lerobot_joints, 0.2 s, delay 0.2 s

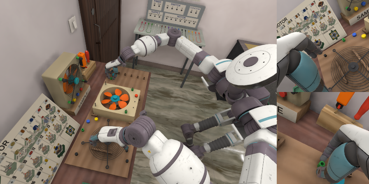R joints 137 69 -104 98 66 -57 61, 832 -457 854, 4 13 -99, 94 -35 0, 5, tips 21 39 153, 24 75 155, 8 54 93. L joints 133 45 -80 94 77 -72 30, 863 164 1017, 0 0 -100, -94 34 0, 119, tips 22 14 152, 30 -130 154, 6 -130 154. Torso joints 271. Base. Camera 860 443 1697, -20 -64 -74, -98 17 11
{"right_j1.pos": 137.2, "right_j2.pos": 68.9, "right_j3.pos": -104.2, "right_j4.pos": 98.3, "right_j5.pos": 66.2, "right_j6.pos": -57.4, "right_j7.pos": 60.7, "right_grip.pos": 4, "right_thumb_x.pos": 21.3, "right_thumb_y.pos": 39.1, "right_thumb_z.pos": 152.9, "right_index_x.pos": 23.7, "right_index_y.pos": 74.8, "right_index_z.pos": 154.9, "right_middle_x.pos": 8.5, "right_middle_y.pos": 54.2, "right_middle_z.pos": 92.6, "left_j1.pos": 133.2, "left_j2.pos": 45.4, "left_j3.pos": -79.8, "left_j4.pos": 94.2, "left_j5.pos": 77.3, "left_j6.pos": -72.1, "left_j7.pos": 30.4, "left_grip.pos": 100, "left_thumb_x.pos": 21.5, "left_thumb_y.pos": 13.6, "left_thumb_z.pos": 151.9, "left_index_x.pos": 29.9, "left_index_y.pos": -129.7, "left_index_z.pos": 153.6, "left_middle_x.pos": 5.8, "left_middle_y.pos": -130.2, "left_middle_z.pos": 154.5, "t1.pos": 270.5, "forward.pos": 0.0, "left.pos": 0.0, "turn_left.pos": 0.0}

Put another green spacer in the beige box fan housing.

{"right_j1.pos": 137.2, "right_j2.pos": 68.9, "right_j3.pos": -104.2, "right_j4.pos": 98.3, "right_j5.pos": 66.2, "right_j6.pos": -57.4, "right_j7.pos": 60.7, "right_grip.pos": 0, "right_thumb_x.pos": 22.2, "right_thumb_y.pos": 45.0, "right_thumb_z.pos": 151.6, "right_index_x.pos": 24.9, "right_index_y.pos": 67.3, "right_index_z.pos": 152.9, "right_middle_x.pos": 8.5, "right_middle_y.pos": 54.2, "right_middle_z.pos": 90.1, "left_j1.pos": 133.2, "left_j2.pos": 45.4, "left_j3.pos": -79.8, "left_j4.pos": 94.2, "left_j5.pos": 77.3, "left_j6.pos": -72.1, "left_j7.pos": 30.4, "left_grip.pos": 100, "left_thumb_x.pos": 21.5, "left_thumb_y.pos": 13.6, "left_thumb_z.pos": 151.9, "left_index_x.pos": 29.9, "left_index_y.pos": -129.7, "left_index_z.pos": 153.6, "left_middle_x.pos": 5.8, "left_middle_y.pos": -130.2, "left_middle_z.pos": 154.5, "t1.pos": 270.6, "forward.pos": 0.0, "left.pos": 0.0, "turn_left.pos": 0.0}
